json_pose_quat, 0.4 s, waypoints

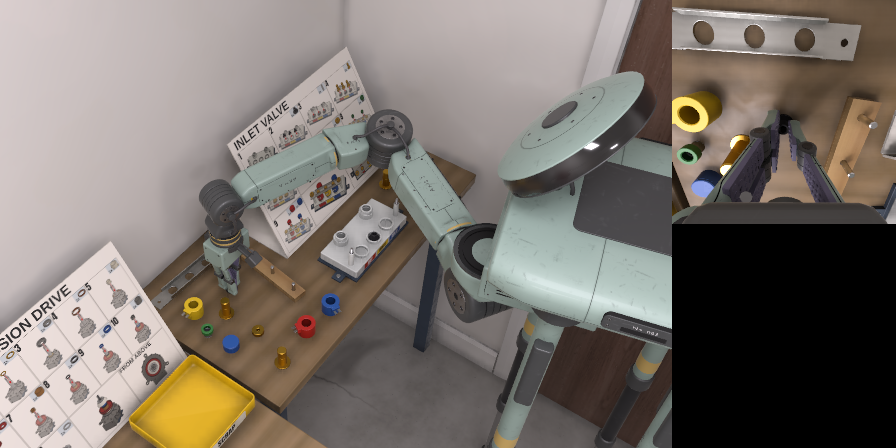R 738 36 787, 0 0 -100, -26 -97 0, 10. Base. Camera 175 967 2178, 22 -63 -75, -94 -35 2
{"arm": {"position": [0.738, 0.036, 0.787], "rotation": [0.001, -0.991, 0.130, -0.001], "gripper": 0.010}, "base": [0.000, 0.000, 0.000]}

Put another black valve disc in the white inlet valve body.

{"arm": {"position": [0.706, 0.011, 0.823], "rotation": [0.002, -0.992, 0.126, -0.001], "gripper": 0.000}}
